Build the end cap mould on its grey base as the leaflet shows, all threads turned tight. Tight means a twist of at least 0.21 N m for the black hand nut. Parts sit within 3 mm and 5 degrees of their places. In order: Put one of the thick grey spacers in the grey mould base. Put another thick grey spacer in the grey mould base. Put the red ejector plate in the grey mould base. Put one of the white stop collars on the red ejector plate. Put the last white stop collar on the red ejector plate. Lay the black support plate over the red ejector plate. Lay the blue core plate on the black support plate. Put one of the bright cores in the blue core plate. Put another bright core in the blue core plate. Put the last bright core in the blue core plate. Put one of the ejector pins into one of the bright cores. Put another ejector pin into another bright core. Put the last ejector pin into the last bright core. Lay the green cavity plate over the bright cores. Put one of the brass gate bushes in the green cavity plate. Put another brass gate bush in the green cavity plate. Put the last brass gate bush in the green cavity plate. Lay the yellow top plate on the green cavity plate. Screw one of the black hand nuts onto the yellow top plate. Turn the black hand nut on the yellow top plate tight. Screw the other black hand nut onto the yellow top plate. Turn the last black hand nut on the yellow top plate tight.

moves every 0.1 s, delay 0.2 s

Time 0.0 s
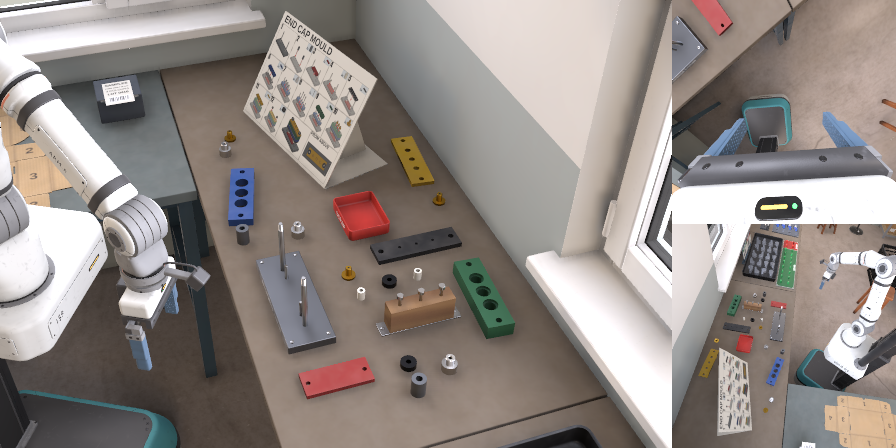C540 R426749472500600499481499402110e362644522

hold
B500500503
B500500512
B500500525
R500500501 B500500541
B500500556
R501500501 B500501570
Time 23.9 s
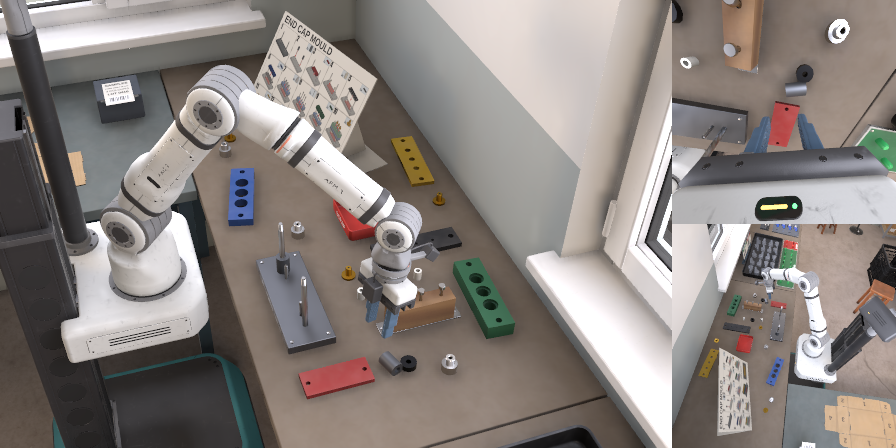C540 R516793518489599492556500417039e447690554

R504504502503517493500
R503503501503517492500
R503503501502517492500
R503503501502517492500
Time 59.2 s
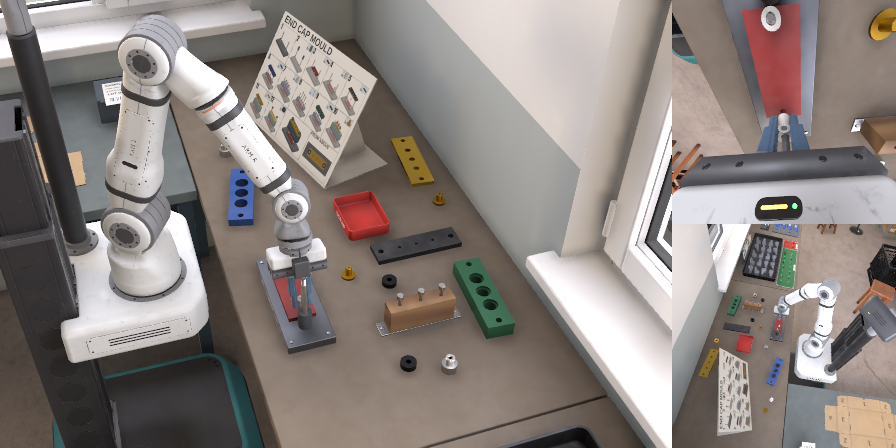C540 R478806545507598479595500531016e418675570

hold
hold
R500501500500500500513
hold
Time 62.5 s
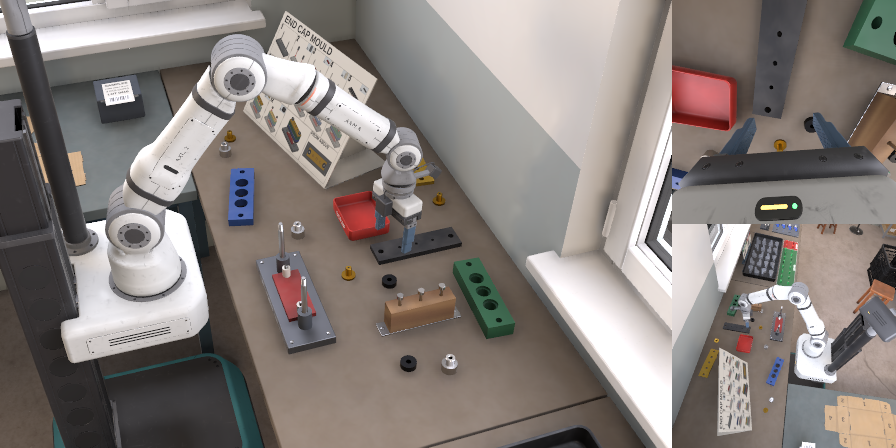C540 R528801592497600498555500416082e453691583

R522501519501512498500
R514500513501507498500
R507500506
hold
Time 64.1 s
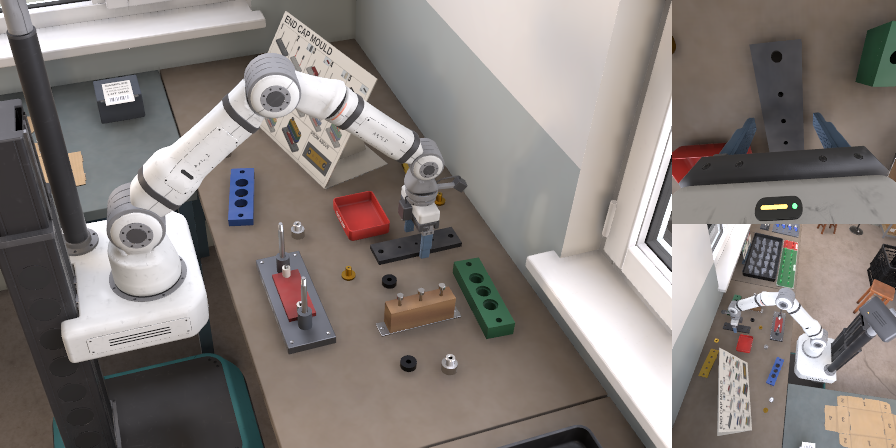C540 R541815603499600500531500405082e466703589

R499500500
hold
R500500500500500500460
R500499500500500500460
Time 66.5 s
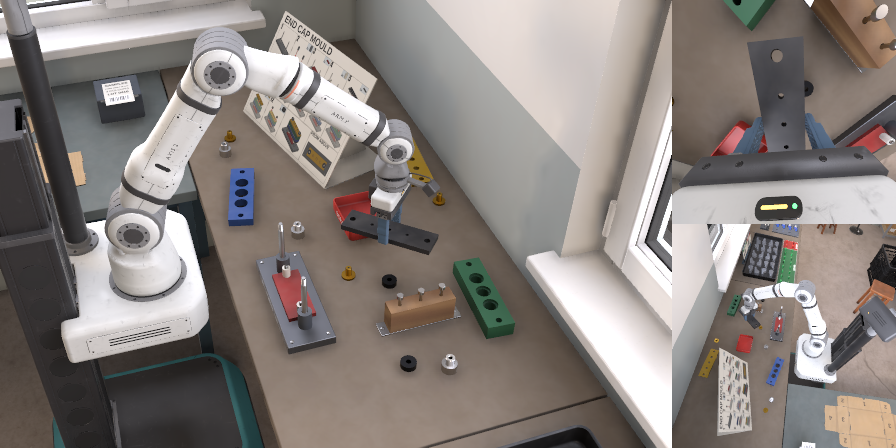C540 R523791585500600500455500411058e444686580

R482485483499519500500
R482485482500519501500
R481485481500520501500
R481485481500520500500
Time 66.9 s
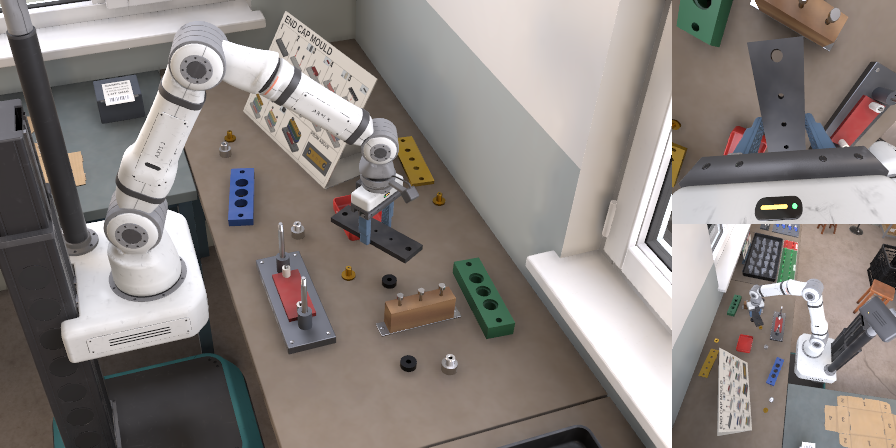C540 R515786577500600500432500427058e436681577

R480484480499519500500
R479483479500519500500
R478483479500518500500
R481485481500515500500
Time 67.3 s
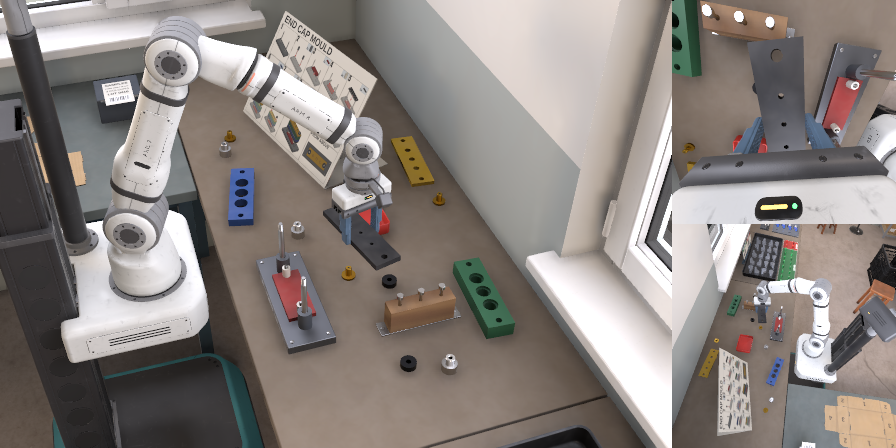C540 R507780569500600500414500450058e427677574

R486488486499511500500
R492494492500506501500
hold
R500499499500500500500
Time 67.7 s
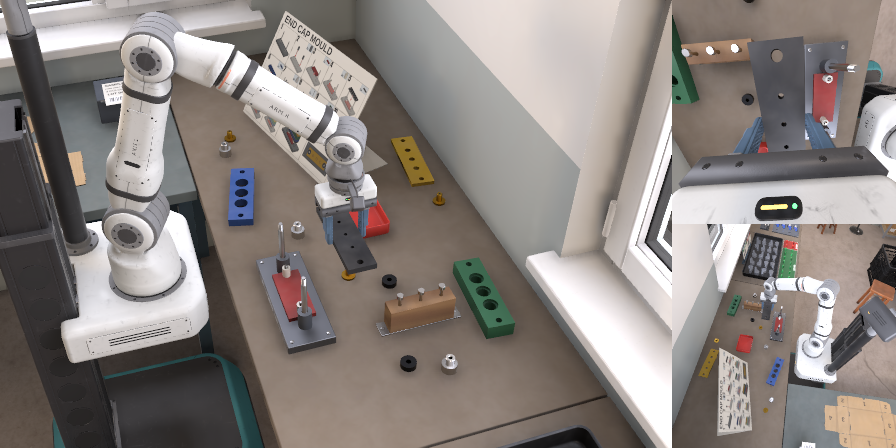C540 R500774562500600500405500468058e418675572

hold
R498498500
R490499500
R480500499
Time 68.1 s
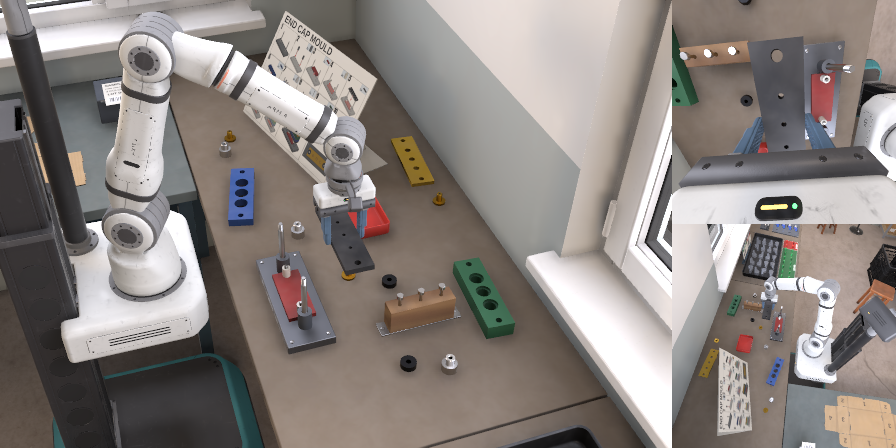C540 R499774561500600500405500469058e417675572

R471500497
R466501497
R463502497
R464502497
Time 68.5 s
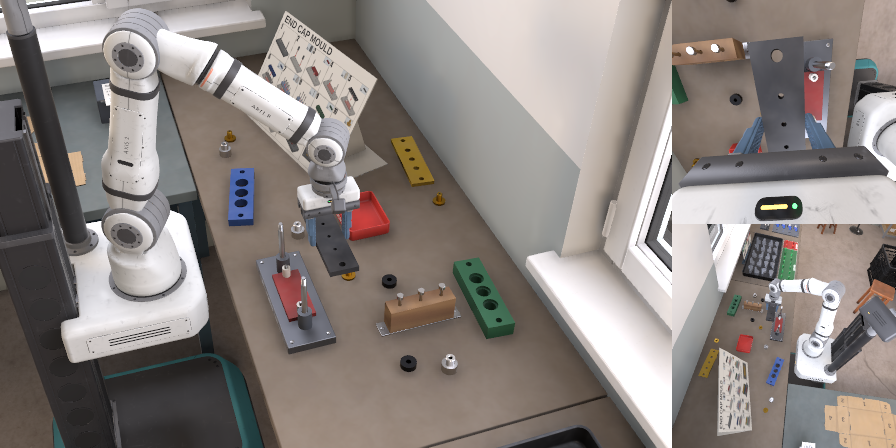C540 R490775560500600500405500469058e410673573

R468503497
R475504498
R485506499
R494508499
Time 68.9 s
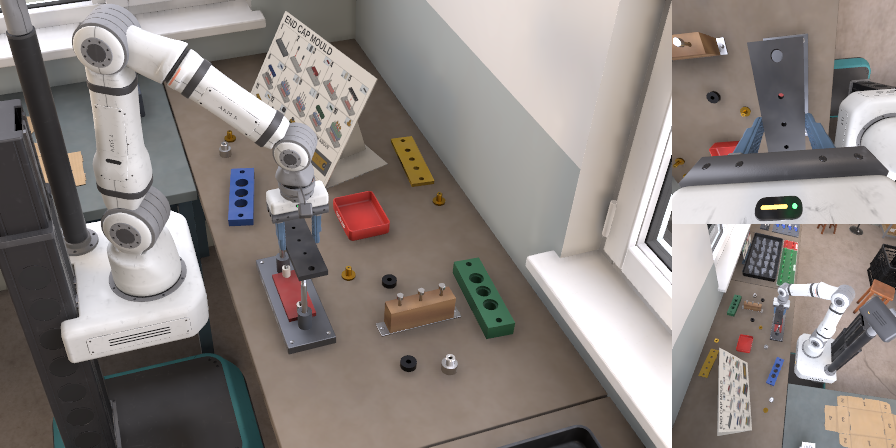C540 R476777559500600500405500468058e398672575

R499510500
R500510500
R500506500
hold
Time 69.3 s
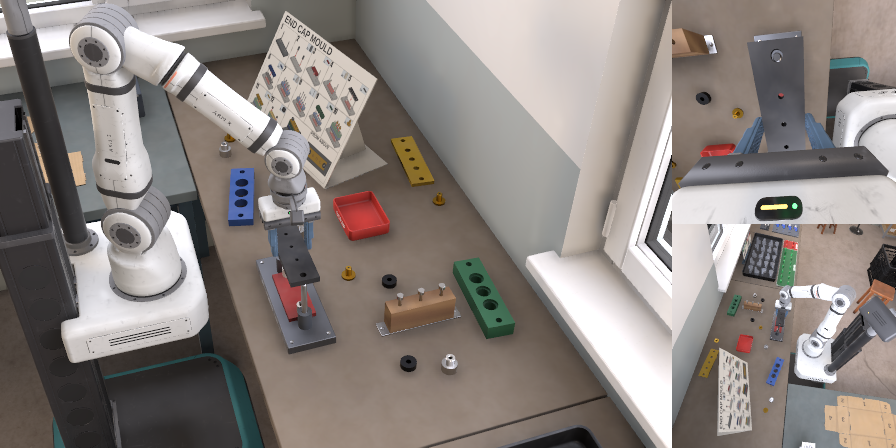C540 R473781559500600500405500468058e396672575

hold
hold
R501506501
R500515501
R500524500
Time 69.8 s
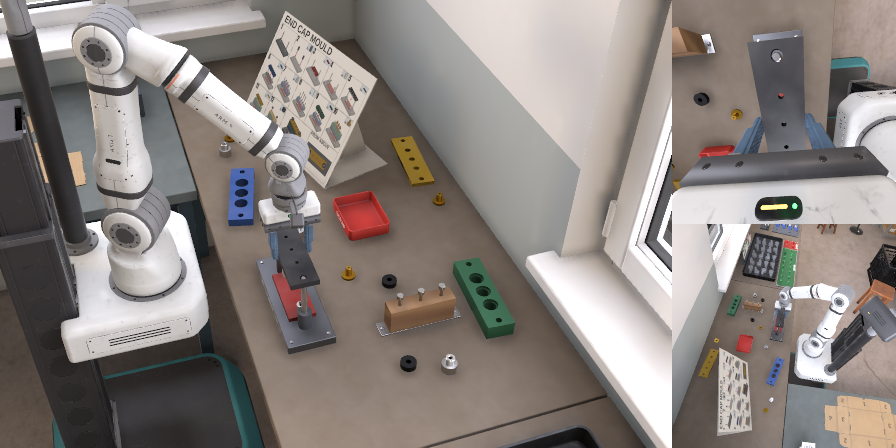C540 R473782559500600500405500468058e398672575

R500530500
R500532500
R500530500
R500521499
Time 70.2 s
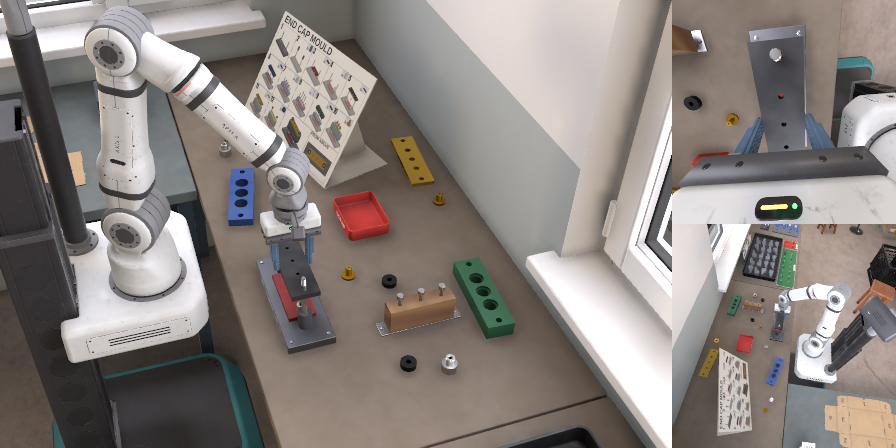C540 R473792559500600500405500468058e405672573

R500514500
R499506500
hold
hold
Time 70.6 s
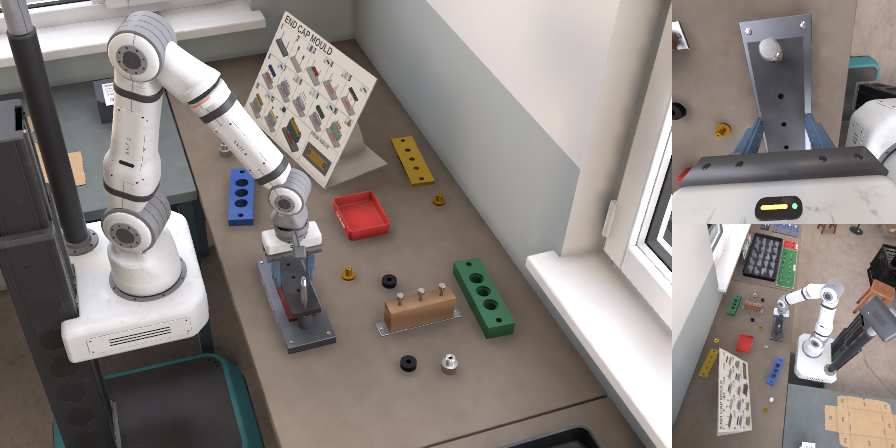C540 R473802559500600500405500468058e413674571

R500500500
R500501500500500500512
hold
hold
hold
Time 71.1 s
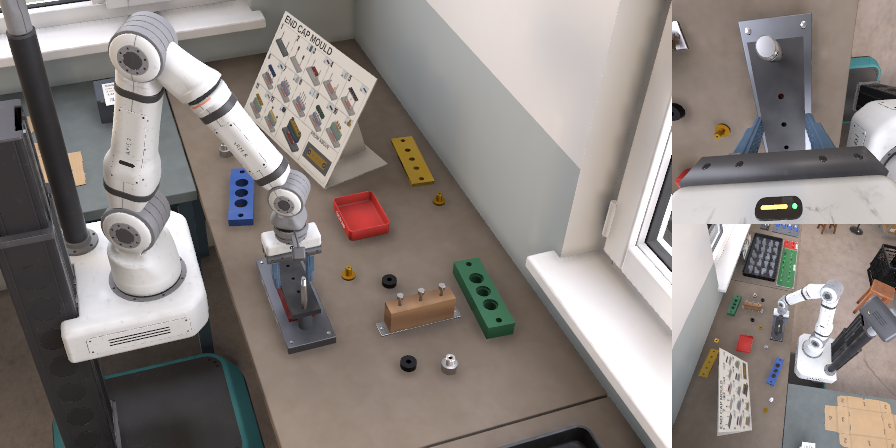C540 R473802559500600500405500468061e413674571

R500498500
R500489500
R499479503500501500512
R493473517500502500500
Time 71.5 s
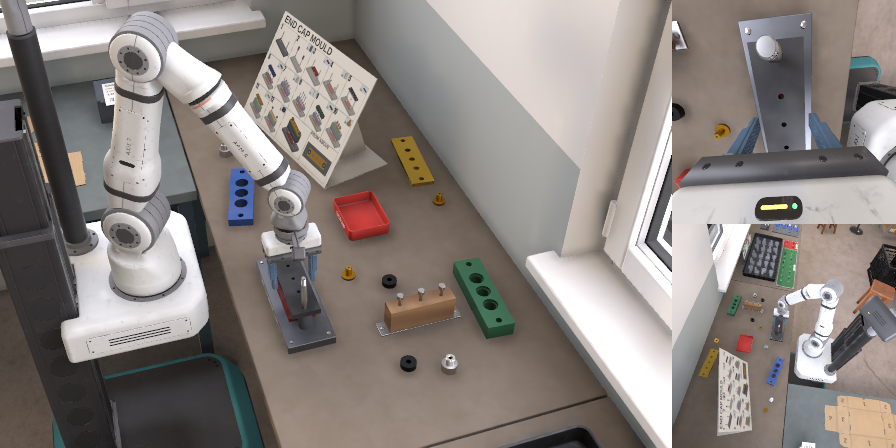C540 R473802559500600500405500468070e414674571

R487473532500503500500
R483482543500503500500
R481493547500504500500
R480501550500504500500
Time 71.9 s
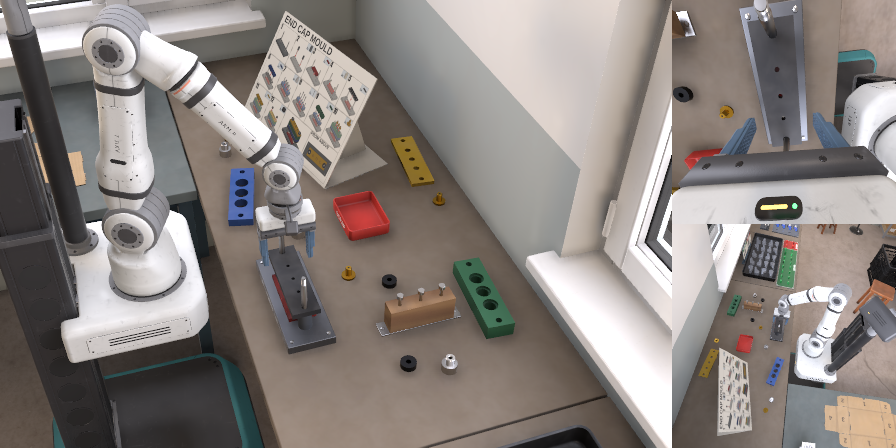C540 R470791568501600500404500471082e402672574

R479503551500504500500
R479505551501504501500
R479507550501505501500
R480508550501505500500
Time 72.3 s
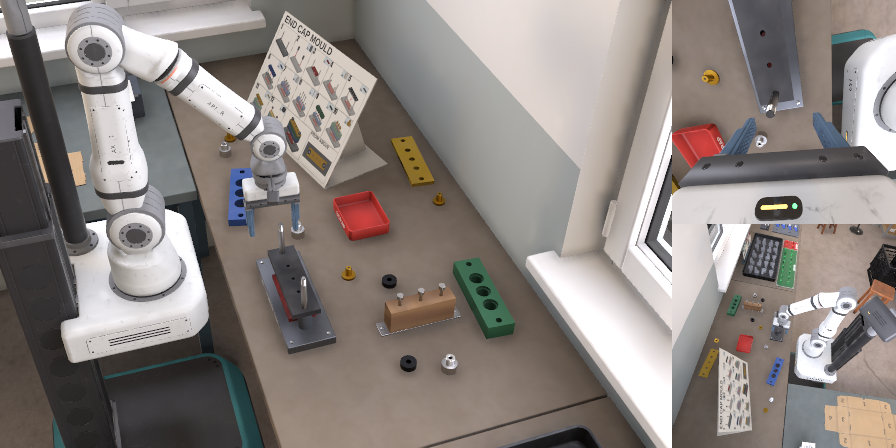C540 R461791589501600499403500477082e393672575

R479507550501504500500
R479507551501504501500
R480507551501505501500
R480508551501505500500
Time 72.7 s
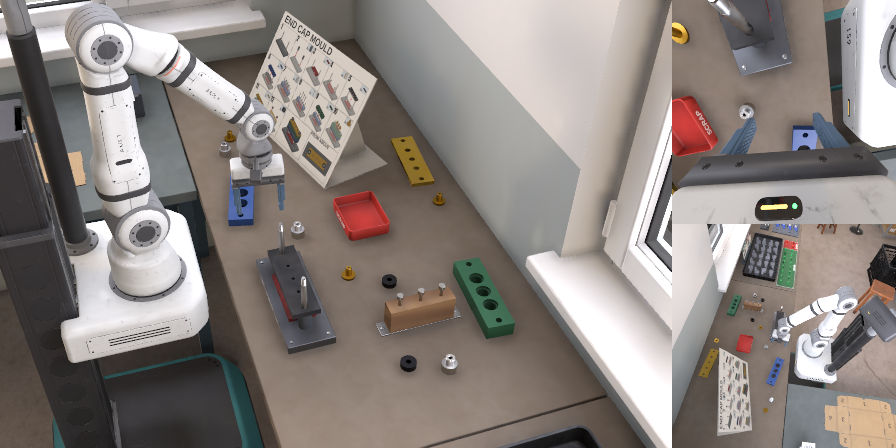C540 R452794610501600499401500483082e394672575

R479507551501504500500
R479507550500503501500
R481507548500503501500
R484506539501503500500
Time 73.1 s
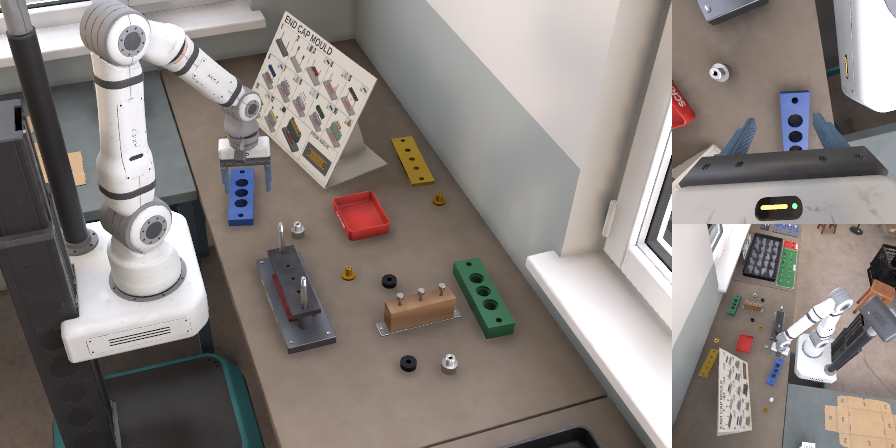C540 R444797631501600499401500489082e400672581

R488504529501502500500
R494502516
hold
hold
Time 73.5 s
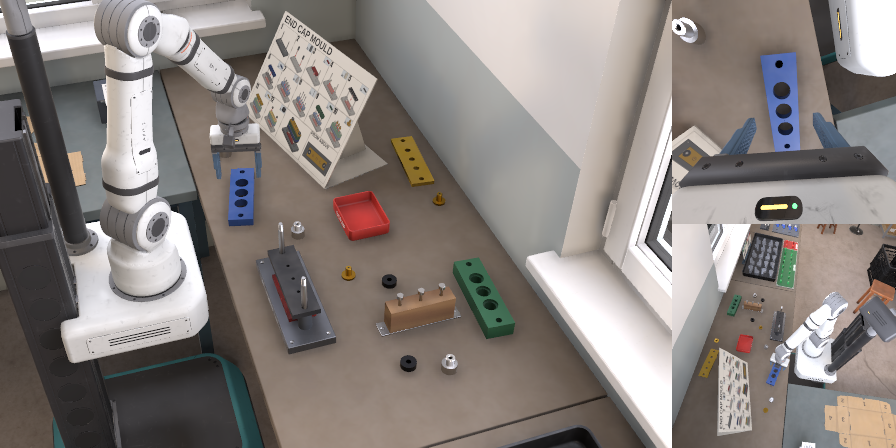C540 R438799646500600499400500493082e404674591

hold
R501512501
R501523501
R502533501
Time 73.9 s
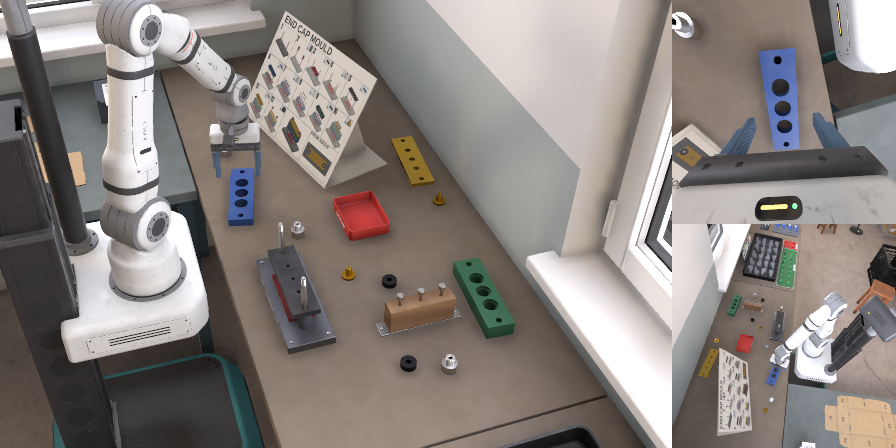C540 R438799647500600500400500493082e404674592

R501535501
R501530500
R500521500
R500510500
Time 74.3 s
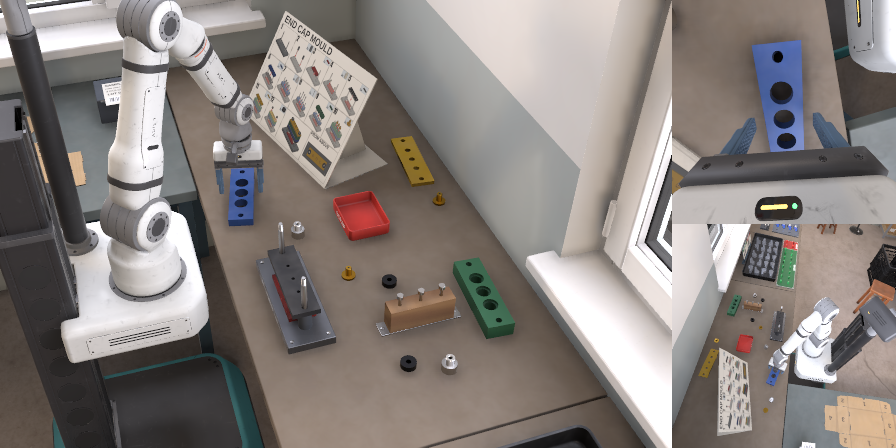C540 R438813647500600499400500493082e410677602

R500503500
R500500500
hold
R500500500500500500460
R500500500500500500460
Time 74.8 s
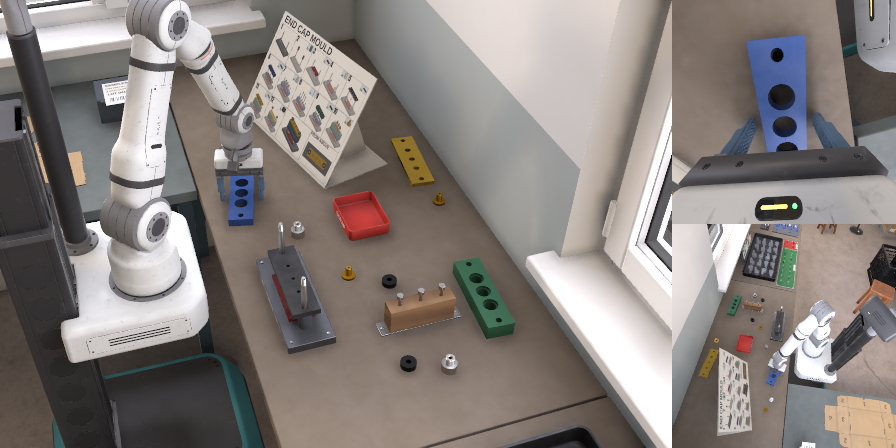C540 R438817647500600500400500493082e413679607

R500500500500500500460
R500499500500500500460
R500499500500500500460
R500500500500500500460
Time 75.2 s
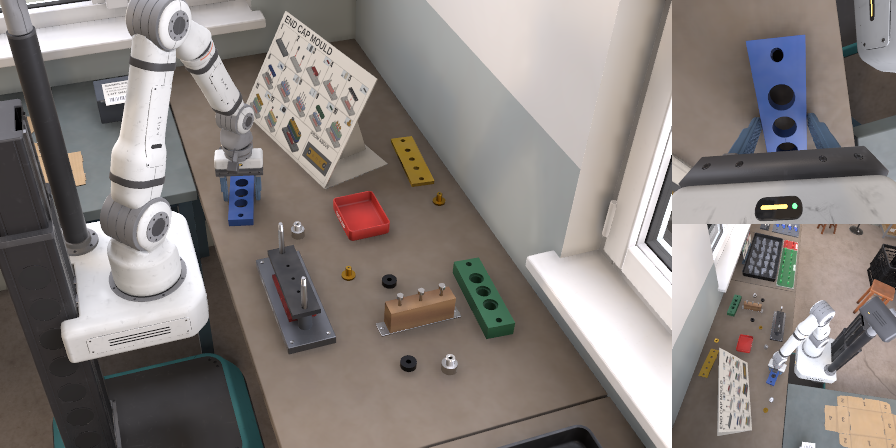C540 R438817647500600500400500493063e413679607

R500498500500500500490
R500489500500500500490
R500476499500499500490
R500461496500498500500
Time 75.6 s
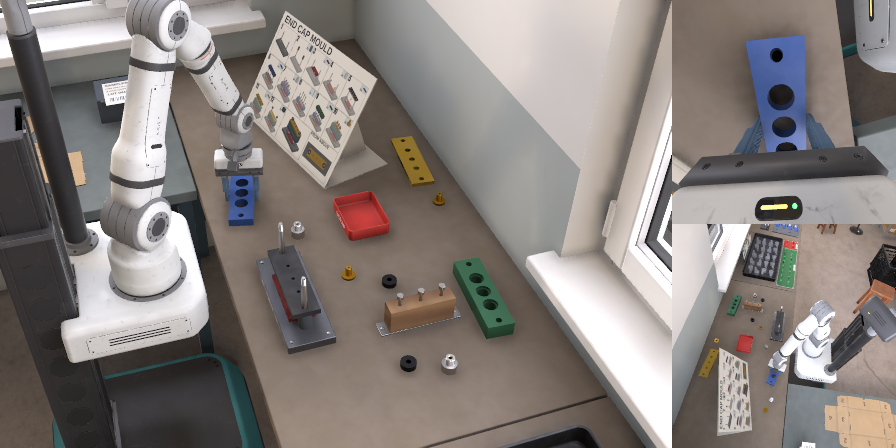C540 R438817647500600500400500493058e413679607

R501450492500498500500
R502447484501498500500
R503450476500497500500
R504458467500497500500
